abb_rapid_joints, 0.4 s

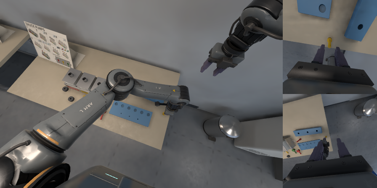R joints 125 20 -125 81 -74 36 -34, 570 -180 459, 1 0 -100, -2 -100 0, 46. L joints 75 -11 -110 63 -69 -6 75, 430 -100 114, 0 0 -100, 100 0 0, 35. Torso joints 510. Base. Head 19 69. Camera 213 18 867, 34 12 -93, 32 -95 0
T_ROB_R: MoveAbsJ [125.1,20.1,-125.5,80.7,-73.8,35.5,-33.6], vmax, fine, tool0;
T_ROB_R: g_MoveTo 45.5;
T_ROB_L: MoveAbsJ [74.8,-10.9,-109.6,63.3,-68.5,-6.1,75.4], vmax, fine, tool0;
T_ROB_L: g_MoveTo 34.8;
Set_torso [510.2];
Set_base [0.0,0.0,0.0];
Set_head [18.9,68.6];

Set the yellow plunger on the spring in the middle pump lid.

T_ROB_R: MoveAbsJ [125.1,20.0,-125.5,80.6,-73.8,35.6,-33.6], vmax, fine, tool0;
T_ROB_L: MoveAbsJ [72.2,-12.1,-111.3,59.5,-66.3,-6.4,73.3], vmax, fine, tool0;
T_ROB_L: g_MoveTo 25.8;
Set_base [-0.1,0.2,0.0];
Set_head [18.9,68.5];
